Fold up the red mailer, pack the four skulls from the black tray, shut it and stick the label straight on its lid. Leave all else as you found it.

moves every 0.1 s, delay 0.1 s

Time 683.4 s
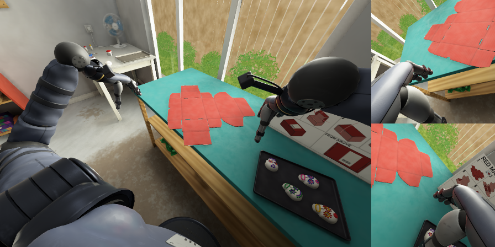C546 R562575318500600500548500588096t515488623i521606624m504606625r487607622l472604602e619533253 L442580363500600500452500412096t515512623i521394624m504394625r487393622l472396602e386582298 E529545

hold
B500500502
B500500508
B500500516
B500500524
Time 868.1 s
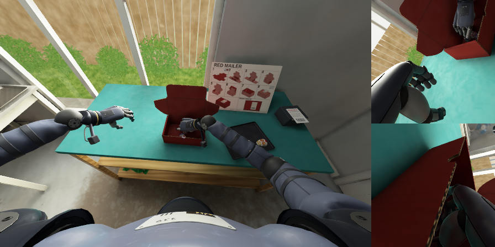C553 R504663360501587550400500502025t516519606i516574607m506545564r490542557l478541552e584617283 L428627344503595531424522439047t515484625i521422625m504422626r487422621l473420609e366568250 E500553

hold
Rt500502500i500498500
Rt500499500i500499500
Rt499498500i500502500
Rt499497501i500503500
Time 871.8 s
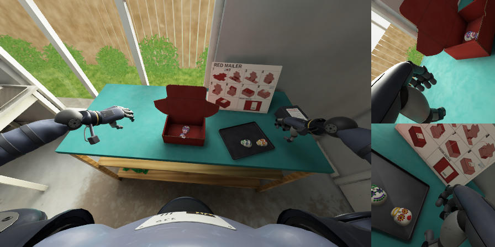C553 R623636335500600500483500598031t516515608i516579608m506543574r490540566l479539559e640571234 L428627344503595531424522439047t515484625i521422625m504422626r487422621l473420609e366568250 E500553

R480539504500513500500e489538505
R478542506500513500500
R482539505500510500500
R489534503501506500500
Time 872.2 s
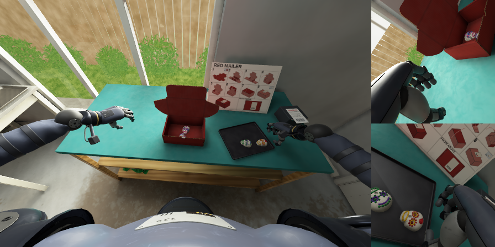C553 R617650336500600499497501600031t516515608i516579608m506543574r490540566l479539559e635585236 L428627344503595531424522439047t515484625i521422625m504422626r487422621l473420609e366568250 E500553

R496530501
R499523500
R500516500t500503499i500496499
R500510499t501512499i501488500
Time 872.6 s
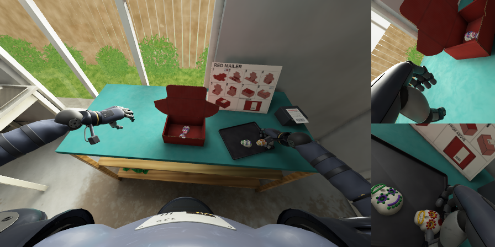C553 R614663337499600500503500600031t516515608i516579608m506543574r490540566l479539559e630597236 L428627344503595531424522439047t515484625i521422625m504422626r487422621l473420609e366568250 E500553

R500506499t501504499i501496499
R500505499t501505500i501495500
Rt500501499i500497498r500500499
Rt500503499i500495498m500500497r500500497l500501498
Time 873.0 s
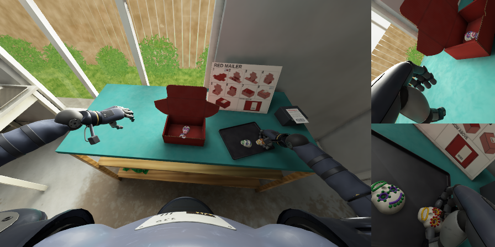C553 R614665338500600501502499600025t516519607i517574608m506544574r490540566l479539559e629598237 L428627344503595531424522439047t515484625i521422625m504422626r487422621l473420609e367568251 E500553

Rl501500497
R500503498m500500497r500500497l501501497
R500500498i501495499m500500497r500500497l501501498
R501497498m500500497r500500497l500500498
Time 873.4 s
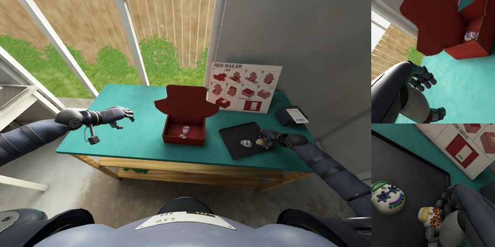C553 R614665338500600500503500600025t516519607i516574608m506544571r490540563l479539557e629598237 L428627344503595531424522439047t515484625i521422625m504422626r487422621l473420609e366568250 E500553

R501492499m500500497r500500497l500500498
R500484500
R499480500t500504499m500500497r500501498l500501498
R500486500
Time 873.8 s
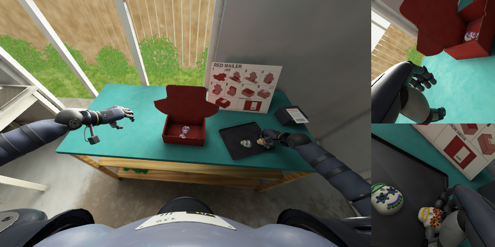C553 R614661337500600500503500600024t516519607i517573608m506544568r490540560l479540554e630596236 L428627344503595531424522439047t515484625i521422625m504422626r487422621l473420609e366568250 E500553

hold
Rm500501499r500501498l500501499
hold
R500497500
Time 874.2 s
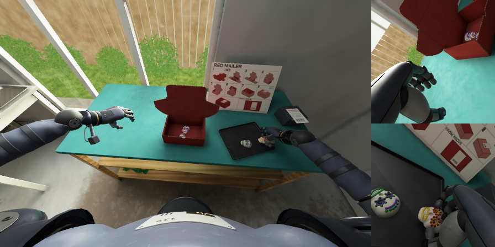C553 R614658337500600500503500600025t516519607i517573608m506544565r490541558l478541552e631594236 L428627344503595531424522439047t515484625i521422625m504422626r487422621l473420609e366568250 E500553

R500481500
R499464500
R495459500
R490462501499499500500
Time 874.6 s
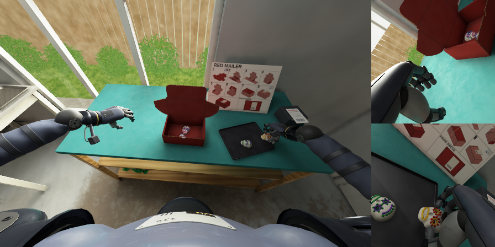C553 R614647337500600501503499600025t516519607i517573608m506545565r490542557l478542552e634589236 L428627344503595531424522439047t515484625i521422625m504422626r487422621l473420609e366568250 E500553

R478471503
R464481505500498500500
R451491506500497500500
R442497507500497500500
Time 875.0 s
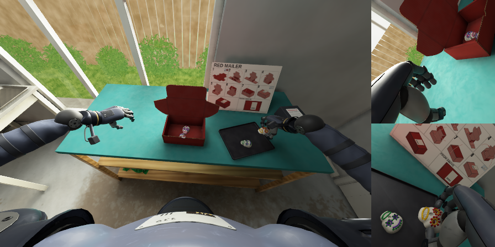C553 R601636339500600500500500600025t516519607i517573608m506545565r490542557l478542552e635587239 L428627344503595531424522439047t515484625i521422625m504422626r487422621l473420609e366568250 E500553

R438499508500497500500
R438500508500497500500
R438500507500496500500
R438500507500496500500
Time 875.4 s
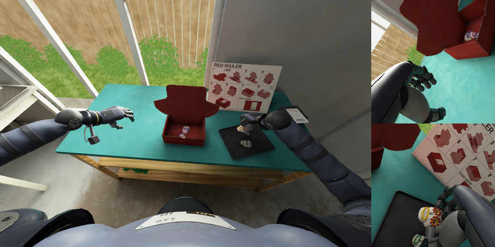C553 R574636342500600500495500600025t516519607i517573608m506545565r490542557l478542552e624602252 L428627344503595531424522439047t515484625i521422625m504422626r487422621l473420609e366568250 E500553

R438500508500497501500
R438500508500497501500
R438499507500497500500
R438499507501496500500
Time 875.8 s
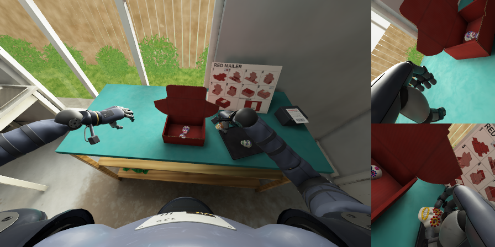C553 R546636345500600500490500600025t516519607i517573608m506545565r490542557l478542552e607614267 L428627344503595531424522439047t515484625i521422625m504422626r487422621l473420609e366568250 E500553

R439500507501496500500
R439500507500497500500
R438500507500497500500
R438500507500497500500e453499523
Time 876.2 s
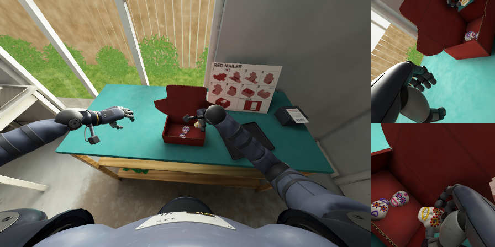C553 R519636349500600500485500599025t516519607i517573608m506545565r490542557l478542552e586619280 L428627344503595531424522439047t515484625i521422625m504422626r487422621l473420609e366568250 E500553

R438500507500497500500e453496521
R441501507501497501500e454494517
R452507505501497501500
R467515503
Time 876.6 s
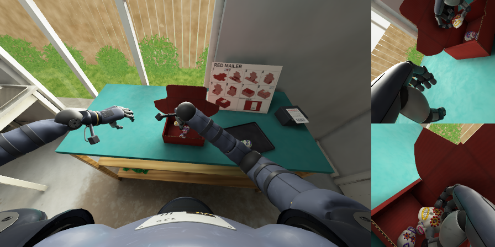C553 R492636352500600500481500598025t516519607i517573608m506545565r490542557l478542552e565617289 L428627344503595531424522439047t515484625i521422625m504422626r487422621l473420609e366568250 E500553

R483525501
R496532501
R501536500
R501536500
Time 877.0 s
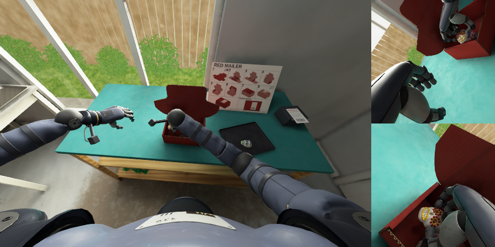C553 R485648353500600500480500598025t516519607i517573608m506545565r490542557l478542552e557618288 L428627344503595531424522439047t515484625i521422625m504422626r487422621l473420609e366568250 E500553

R500533499
R500529499
R500523499
R501515500
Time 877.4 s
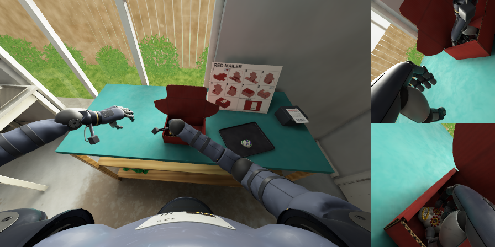C553 R485663353500600500480500598025t516519607i517573608m506545565r490542557l478542552e557622283 L428627344503595531424522439047t515484625i521422625m504422626r487422621l473420609e366568250 E500553

R501507500
hold
hold
Rt500502499i500498499
Rt500500501i500499500
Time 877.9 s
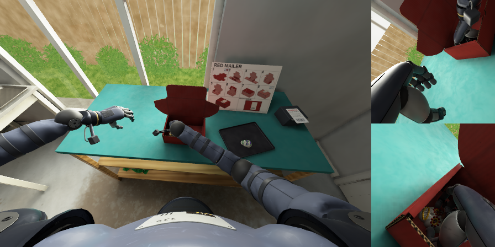C553 R485665353500600501480499598025t516519607i517573608m506545565r490542557l478542552e557622282 L428627344503595531424522439047t515484625i521422625m504422626r487422622l473420609e366568250 E500553

Rt499498500i500502500
Rt498497501i500503500
Rt499497501i500504500
R500500500
Rt500498501
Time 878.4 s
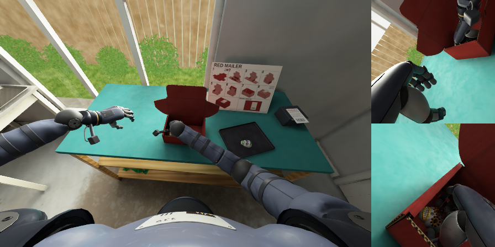C553 R486665353500600500480500598028t515517607i517576608m506545565r490542557l478542552e557622282 L428627344503595531424522439047t515484625i521422625m504422626r487422621l473420609e366568250 E500553

Rt500498501
R500495500t501497502
R500486500t501496502e503496506
R500473500t501499500i499501501m500499503r500500502l500500502
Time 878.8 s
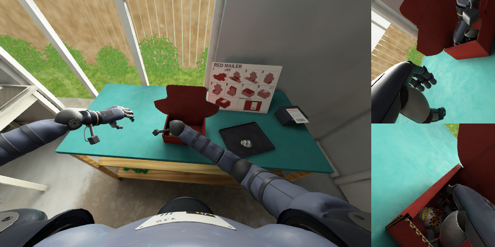C553 R485664353500600500480500598031t515515609i517578608m506545565r490542557l478542552e557622282 L428627344503595531424522439047t515484625i521422625m504422626r487422621l473420609e366568250 E500553

R500458500t500501498i499501500m500499505r500500504
R502451500m500500506r500499503l501497504
R505451499m500500506r500497504l500499503
R519461496499502498500r500498504
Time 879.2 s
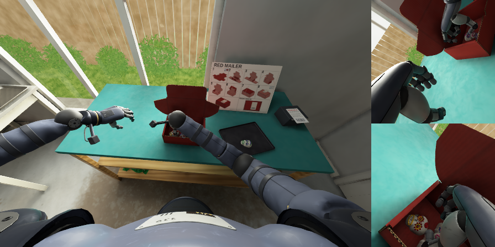C553 R486645353500600501480499598031t516515607i516578608m506544570r490541561l479540555e558619287 L428627344503595531424522439047t515484625i521422625m504422626r487422621l473420609e366568250 E500553

R539478491499504497500m500500503l500500502
R554492488500506497500e539504491
R561498486500507496500m500500501r500500502l500500502e545504486
R563500485499507496500l500500502e546503482
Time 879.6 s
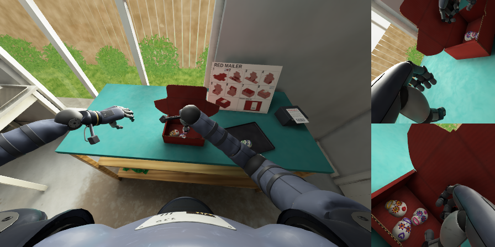C553 R501636349503600501485500599031t516515607i516578608m506544574r490539564l478540557e569619287 L428627344503595531424522439047t515484625i521422625m504422626r487422621l473420609e366568250 E500553

R563501485499507496500r500501501e546501479
R563501485499507496500r500501501l501499501e546498476
R564501485499507496500e546495474
R564501485500508496500e545492472
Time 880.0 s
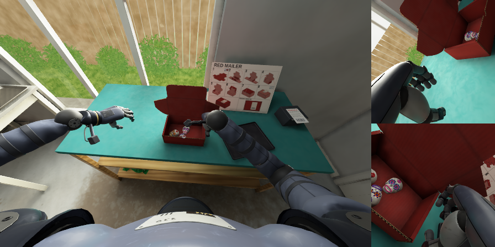C553 R533636341509600499497501600031t516515607i516578608m506544574r490540566l479539559e589619277 L428627344503595531424522439047t515484625i521422625m504422626r487422621l473420609e366568250 E500553

R564500485500508496500
R563500485499507496500
R562501485499507496500
R563500485500507496500
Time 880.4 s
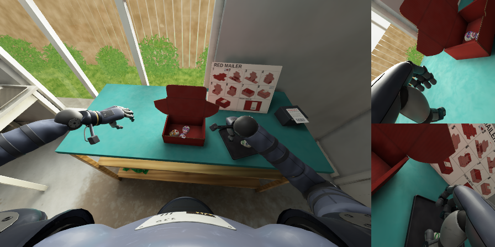C553 R561636335514599498509501600031t516515607i516578608m506544574r490540566l479539559e609614263 L428627344503595531424522439047t515484625i521422625m504422626r487422621l473420609e366568250 E500553

R563500485500507496500e541467465
R563500485500507496500
R563500485500508496500
R548500489499506497500
